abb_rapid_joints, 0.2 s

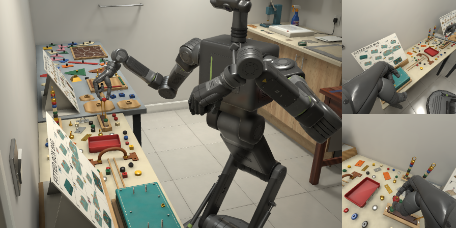R joints -16 38 60 111 65 -90 10, 290 -543 166, 17 36 -92, 90 -43 0, 8, tips 15 28 124, 16 58 125, 6 45 63, -10 42 56, -22 42 51. L joints 75 52 -39 99 103 -91 14, 429 202 375, -27 -28 -92, -76 65 2, 29, tips 15 -16 124, 15 -78 125, 6 -44 74, -10 -41 66, -22 -39 59. Torso joints 344. Base. Camera 1232 872 826, -64 -65 -41, -71 70 1
T_ROB_R: MoveAbsJ [-15.6,37.8,59.8,111.4,65.4,-90.5,9.9], vmax, fine, tool0;
T_ROB_R: g_MoveTo 8.1;
T_ROB_R: Set_thumb [15.4,28.3,124.1];
T_ROB_R: Set_index [15.8,57.8,125.3];
T_ROB_R: Set_middle [6.3,44.9,62.6];
T_ROB_R: Set_ring [-9.9,42.1,56.2];
T_ROB_R: Set_little [-21.9,41.8,51.1];
T_ROB_L: MoveAbsJ [74.7,52.1,-38.9,99.0,103.2,-91.2,14.5], vmax, fine, tool0;
T_ROB_L: g_MoveTo 29.3;
T_ROB_L: Set_thumb [15.0,-16.3,124.4];
T_ROB_L: Set_index [14.9,-77.6,125.3];
T_ROB_L: Set_middle [6.2,-43.6,74.1];
T_ROB_L: Set_ring [-10.0,-40.7,65.6];
T_ROB_L: Set_little [-21.7,-38.6,59.3];
Set_torso [344.0];
Set_base [0.0,0.0,0.0];

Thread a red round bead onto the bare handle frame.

T_ROB_R: MoveAbsJ [-16.7,33.4,57.4,109.3,63.0,-85.7,5.2], vmax, fine, tool0;
T_ROB_R: g_MoveTo 0.0;
T_ROB_R: Set_thumb [16.1,42.8,119.8];
T_ROB_R: Set_index [17.8,43.8,120.2];
T_ROB_R: Set_middle [6.2,45.1,63.3];
T_ROB_R: Set_ring [-10.0,41.9,56.2];
T_ROB_R: Set_little [-21.6,41.9,51.2];
T_ROB_L: g_MoveTo 29.5;
T_ROB_L: Set_thumb [15.1,-15.9,124.4];
T_ROB_L: Set_index [15.0,-77.5,125.3];
T_ROB_L: Set_middle [6.1,-43.5,73.7];
T_ROB_L: Set_ring [-10.0,-40.6,65.2];
T_ROB_L: Set_little [-21.5,-38.6,59.3];
